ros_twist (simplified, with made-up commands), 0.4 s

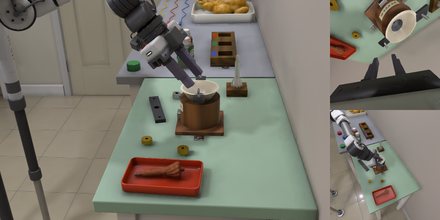R 712 -351 165, 61 -14 -78, 49 84 23, 37. Camera 637 -1213 512, 1 90 -44, 100 -4 -5

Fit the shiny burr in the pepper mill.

twist: {linear: {x: 0.122, y: 0.202, z: 0.026}, angular: {x: 0.35, y: 0.47, z: -0.36}}
gripper: {position: 0.037}
